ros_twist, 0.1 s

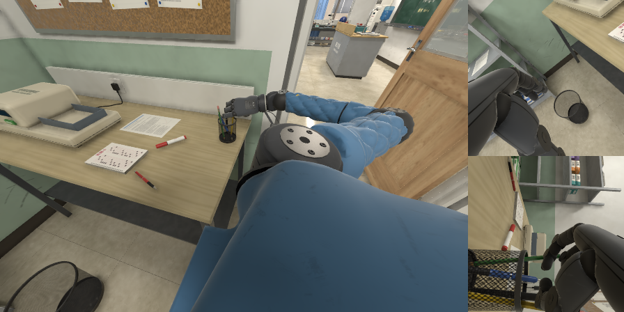R 316 -648 127, 77 -39 -51, 58 75 31, 3, tips 17 31 108, 25 58 109, 6 44 67, -13 42 58. L 495 -47 238, 0 0 -100, -100 0 0, 96, tips 17 13 122, 29 -106 123, 6 -107 125, -18 -107 121. Camera 128 -82 443, 20 -71 -68, -96 -28 0

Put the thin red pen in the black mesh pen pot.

right_twist: {linear: {x: -0.003, y: 0.008, z: 0.053}, angular: {x: 0.00, y: 0.00, z: 0.00}}
right_gripper: {position: 0.004}
right_thumb: {thumb_x: 0.000, thumb_y: 0.000, thumb_z: 0.000}
right_index: {index_x: 0.000, index_y: 0.000, index_z: 0.000}
right_middle: {middle_x: 0.000, middle_y: -0.001, middle_z: 0.009}
right_ring: {ring_x: 0.000, ring_y: 0.000, ring_z: 0.000}
left_twist: {linear: {x: 0.000, y: 0.000, z: 0.000}, angular: {x: 0.00, y: 0.00, z: 0.00}}
left_gripper: {position: 0.096}
left_thumb: {thumb_x: 0.000, thumb_y: 0.000, thumb_z: 0.000}
left_index: {index_x: 0.000, index_y: 0.000, index_z: 0.000}
left_middle: {middle_x: 0.000, middle_y: 0.000, middle_z: 0.000}
left_ring: {ring_x: 0.000, ring_y: 0.000, ring_z: 0.000}
